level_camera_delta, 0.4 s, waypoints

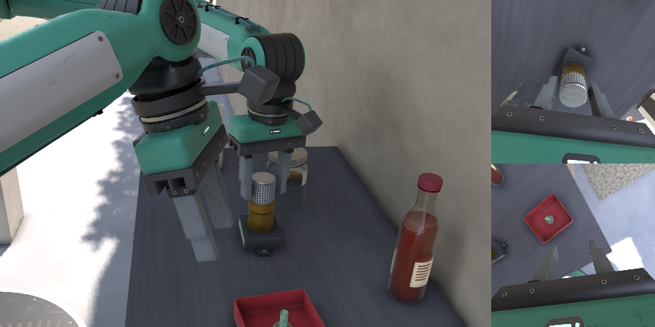R -19 294 441, 30 95 -8, -22 -1 -98, 51. L 47 399 730, 0 100 0, -91 0 -41, 50. Base. Camera 495, 2 44 90, 100 -4 0

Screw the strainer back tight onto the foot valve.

R500500500 L500500500500446500481 B500500500
